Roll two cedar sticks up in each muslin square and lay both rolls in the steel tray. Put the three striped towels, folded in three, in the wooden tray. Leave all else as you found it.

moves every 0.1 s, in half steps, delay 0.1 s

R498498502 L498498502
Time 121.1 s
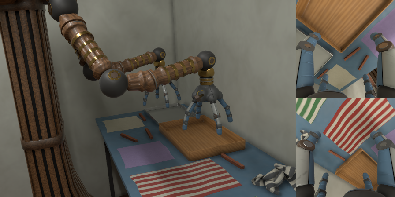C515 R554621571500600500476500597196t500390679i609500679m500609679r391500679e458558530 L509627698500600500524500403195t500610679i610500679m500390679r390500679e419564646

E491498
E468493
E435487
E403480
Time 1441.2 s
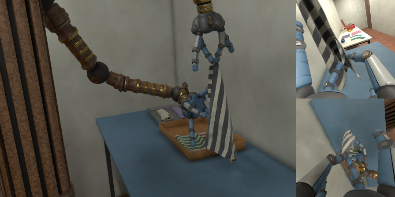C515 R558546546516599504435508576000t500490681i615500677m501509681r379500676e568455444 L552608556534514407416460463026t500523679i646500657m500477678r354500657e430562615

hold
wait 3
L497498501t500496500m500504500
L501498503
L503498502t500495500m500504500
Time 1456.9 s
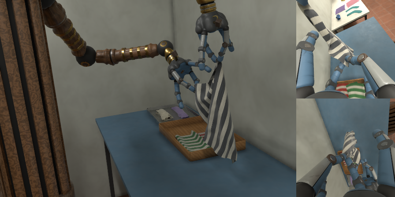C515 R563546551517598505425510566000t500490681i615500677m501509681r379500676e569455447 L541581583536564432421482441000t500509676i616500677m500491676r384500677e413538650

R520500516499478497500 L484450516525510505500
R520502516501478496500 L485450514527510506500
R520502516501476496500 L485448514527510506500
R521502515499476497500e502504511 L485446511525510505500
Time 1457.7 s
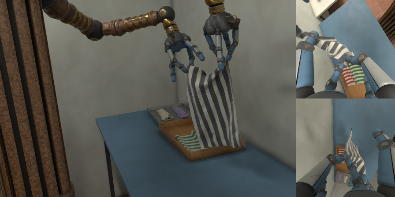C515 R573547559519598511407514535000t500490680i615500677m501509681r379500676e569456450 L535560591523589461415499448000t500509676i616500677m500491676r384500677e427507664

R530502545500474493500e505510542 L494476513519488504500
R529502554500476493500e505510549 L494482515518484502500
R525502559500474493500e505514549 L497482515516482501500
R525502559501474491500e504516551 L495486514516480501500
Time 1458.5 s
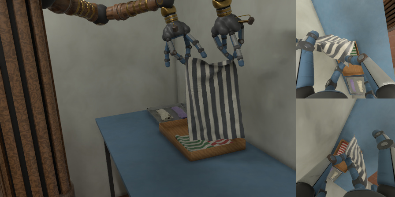C515 R587549584522596518403524495000t500491680i615500677m500509681r379500676e570459470 L535552599525597493430513430000t500509676i616500677m500491676r384500677e434491665

R517500560498476492500 L502490516513480502500
R513500562498476492500 L500494514507478500500
R508500563496476492500 L500496514503476499500e506496499
R505500564496476492500 L501496513501476498500e507498497
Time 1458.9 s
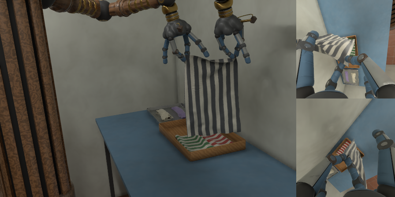C515 R591550598524595520407528476000t500491680i615500677m500509681r379500676e569461483 L536551603524597505442518420000t500509676i616500677m500491676r384500677e437488665

R502500564496476492500 L501496513500476500500e508504496
R503500563496478492500 L501498513500476500500e508504496
R505500564497478491500 L502498511499476497500e508500496
R505500564497476491500 L502498511501476498500
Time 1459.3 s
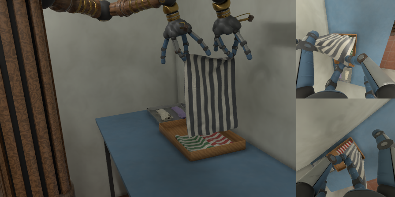C515 R593550615525595520416532456000t500491680i615500677m500509681r379500676e566463497 L537550607523597509461518410000t500509676i616500677m500491676r384500677e438488664

R503500560496476492500 L501498513500476500500
R502498547497482493500 L503498509500480500500
R502498533499488494500 L501498506501488498500
R500498514 L498498499501494498500
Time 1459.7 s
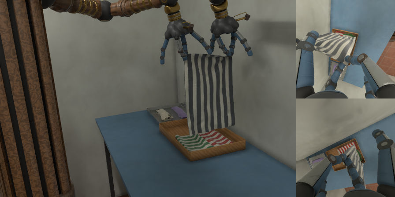C515 R594550625526594521424533444000t500491680i615500677m500509681r379500676e562465508 L538550610522597513474518405000t500509676i616500677m500491676r384500677e439489664

L498498496500498500500
R498496496501500498500
R501498496
hold
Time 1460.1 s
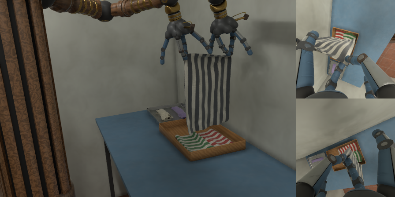C515 R594550627527594521425534443000t500491680i615500677m500509681r379500676e562465509 L538550610522597513475518405000t500509676i616500677m500491676r384500677e439489664

hold
L498500496
L499500494
hold
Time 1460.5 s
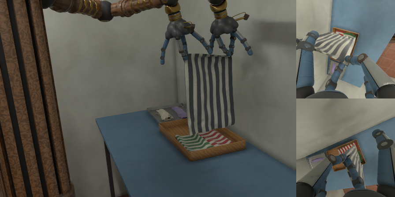C515 R594550627527594521425534443000t500491680i615500677m500509681r379500676e562465509 L538551610522597513475518405000t500509676i616500677m500491676r384500677e440489663

hold
hold
hold
R499498497
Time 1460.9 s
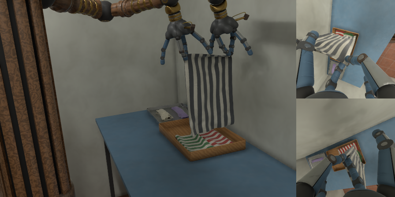C515 R594550627527594521425534443000t500491680i615500677m500509681r379500676e562465509 L538551610522597513475518405000t500509676i616500677m500491676r384500677e440490663

hold
hold
R498498496
hold
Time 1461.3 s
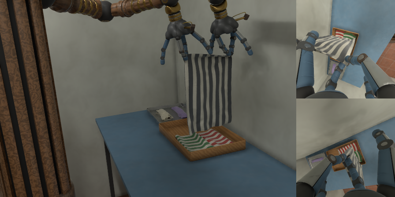C515 R595550627527594521425534443000t500491680i615500677m500509681r379500676e562465509 L538551610522597513475518405000t500509676i616500677m500491676r384500677e440490663

hold
hold
hold
hold
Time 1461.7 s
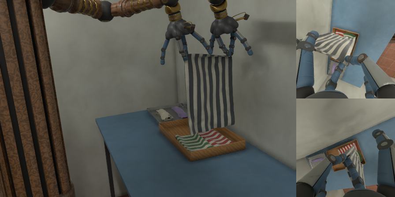C515 R595550626527594521425534443000t500491680i615500677m500509681r379500676e562465509 L538551610522597513475518405000t500509676i616500677m500491676r384500677e440490663

hold
hold
hold
hold
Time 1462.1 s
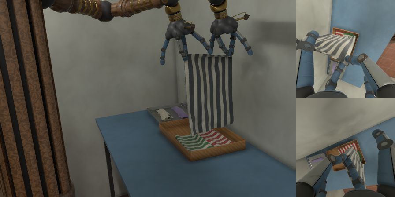C515 R595550627527594521425534443000t500491680i615500677m500509681r379500676e562465509 L538551610522597513475518405000t500509676i616500677m500491676r384500677e440490663

hold
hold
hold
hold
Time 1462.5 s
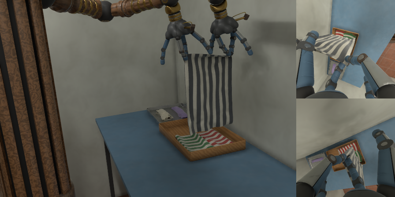C515 R595550627527594521425534443000t500491680i615500677m500509681r379500676e562465509 L538551610522597513475518405000t500509676i616500677m500491676r384500677e440490663

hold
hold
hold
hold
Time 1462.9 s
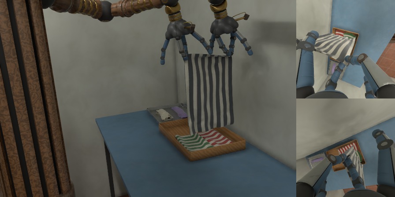C515 R595550627527594521425534443000t500491680i615500677m500509681r379500676e562465509 L538551610522597513475518405000t500509676i616500677m500491676r384500677e440490663

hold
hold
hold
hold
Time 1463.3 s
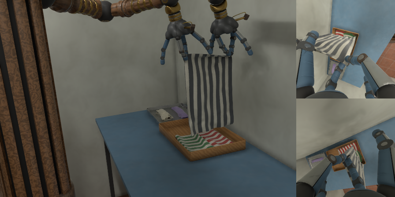C515 R595550627527594521425534443000t500491680i615500677m500509681r379500676e562465509 L538551610522597513475518405000t500509676i616500677m500491676r384500677e440490663

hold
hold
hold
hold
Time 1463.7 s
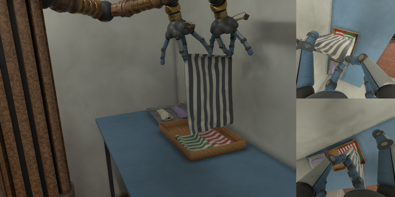C515 R595550627527594521425534443000t500491680i615500677m500509681r379500676e562465509 L538551610522597513475518405000t500509676i616500677m500491676r384500677e440490663

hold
B501502500
B502507500
B505515500
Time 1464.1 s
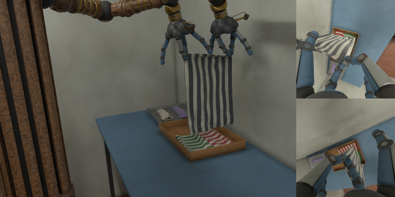C515 R594550627527594521425534443000t500491680i615500677m500509681r379500676e561465510 L538551610522597513475518405000t500509676i616500677m500491676r384500677e439490665

B508523500
B511531500
B514538500
B516544500
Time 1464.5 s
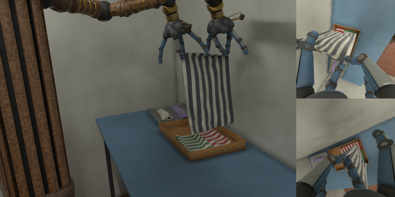C515 R590550644526594521425534443000t500491680i615500677m500509681r379500676e558466524 L533551627521597513475518405000t500509676i616500677m500491676r384500677e435490678

B517549500
B518553500
B520555500
B520557501
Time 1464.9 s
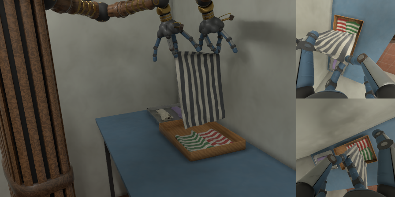C515 R584550665527594521425534443000t500491680i615500677m500509681r379500676e552465548 L528551648522597513475518405000t500509676i616500677m500491676r384500677e429490702

B520558501
B520558500
B520557500
B519554501
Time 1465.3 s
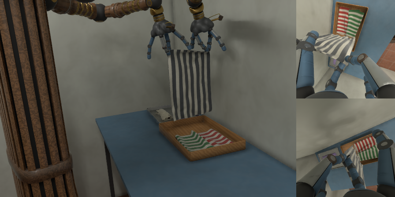C515 R577551692527594521425534443000t500491680i615500677m500509681r379500676e544465574 L520551676522597513475518405000t500509676i616500677m500491676r384500677e422490729

B518549501
B516544500
B513538500
B511532500
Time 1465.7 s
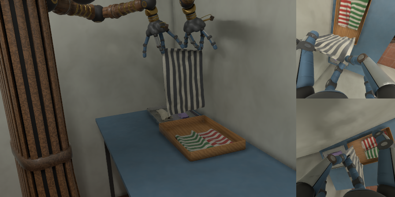C515 R571551714527594521425534443000t500491680i615500677m500509681r379500676e539465595 L514551697522597513476518405000t500509676i616500677m500491676r384500677e416489749

B509524500
B506516500
B502508500
hold
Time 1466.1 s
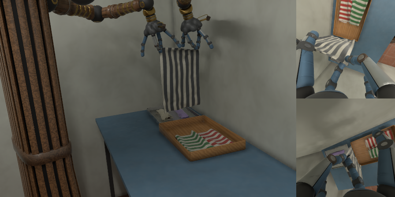C515 R569551722527594521425534443000t500491680i615500677m500509681r379500676e537465603 L512551705522597513475518405000t500509676i616500677m500491676r384500677e414489757

hold
hold
hold
hold
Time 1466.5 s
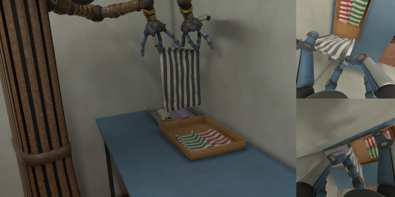C515 R569550720526594521425534443000t500491680i615500677m500509681r379500676e537465603 L512551703522597513475518405000t500509676i616500677m500491676r384500677e414489757

hold
hold
hold
hold
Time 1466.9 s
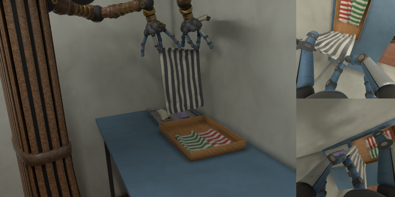C515 R569550721527594521425534443000t500491680i615500677m500509681r379500676e537465603 L512551704522597513476518405000t500509676i616500677m500491676r384500677e414490757

hold
R498498496
hold
hold
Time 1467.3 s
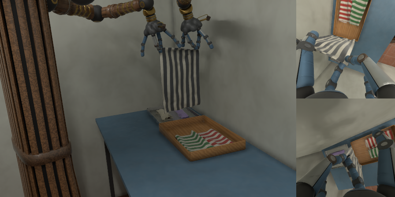C515 R569550721527594521425534443000t500491680i615500677m500509681r379500676e537465603 L512551704522597513475518405000t500509676i616500677m500491676r384500677e414490757

hold
hold
hold
hold
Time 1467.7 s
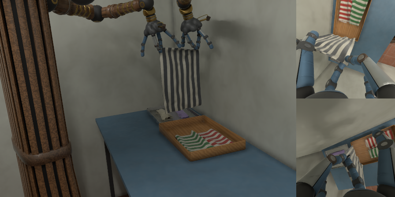C515 R569550721527594521425534443000t500491680i615500677m500509681r379500676e537465603 L512551704522597513475518405000t500509676i616500677m500491676r384500677e414490757

hold
hold
hold
hold
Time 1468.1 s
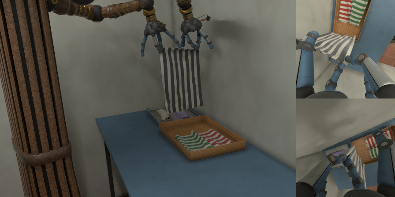C515 R569550721527594521425534443000t500491680i615500677m500509681r379500676e537465603 L512551704522597513475518405000t500509676i616500677m500491676r384500677e414490757

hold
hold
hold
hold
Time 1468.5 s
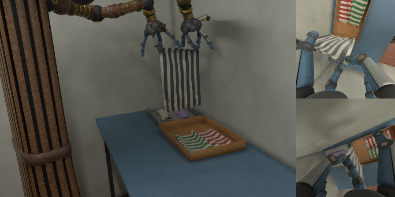C515 R569550721527594521425534443000t500491680i615500677m500509681r379500676e537465603 L512551704522597513475518405000t500509676i616500677m500491676r384500677e414490757

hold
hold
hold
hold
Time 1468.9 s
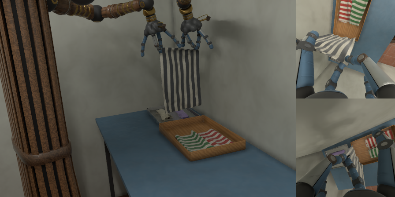C515 R569550721527594521425534443000t500491680i615500677m500509681r379500676e537465603 L512551704522597513475518405000t500509676i616500677m500491676r384500677e414490757

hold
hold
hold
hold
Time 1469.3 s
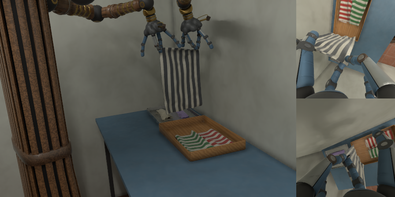C515 R569550721527594521425534443000t500491680i615500677m500509681r379500676e537465603 L512551704522597513475518405000t500509676i616500677m500491676r384500677e414490757

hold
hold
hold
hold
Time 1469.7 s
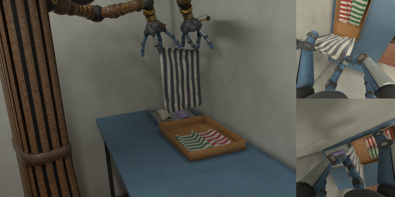C515 R569550721527594521425534443000t500491680i615500677m500509681r379500676e537465603 L512551704522597513475518405000t500509676i616500677m500491676r384500677e414490757

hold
R503502495 L503498495
R510506492 L509496494
R514506490 L509496494
R511506491 L509496494
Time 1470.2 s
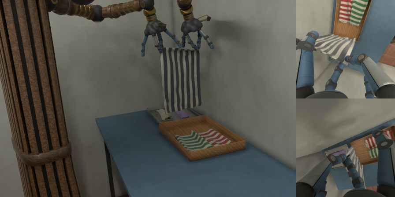C515 R570552720526594521425534443000t500491680i615500677m500509681r379500676e537467602 L514550704522597513475518405000t500509676i616500677m500491676r384500677e416489757

R507502493
hold
hold
hold
